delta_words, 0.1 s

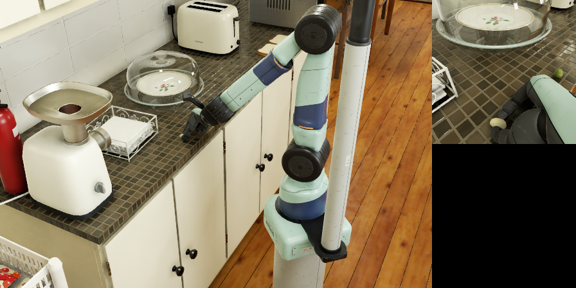R -127 880 1395, -56 83 2, 4 0 100, 4, tips 16 32 125, 16 57 126, 7 44 67, -10 41 59, -22 40 54. Camera 894, -2 55 83, 100 3 0

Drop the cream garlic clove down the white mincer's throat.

R left 1 up 9 near 1 tipaway 0 close 4t499507498i501494498m500500500r500500500l501500500
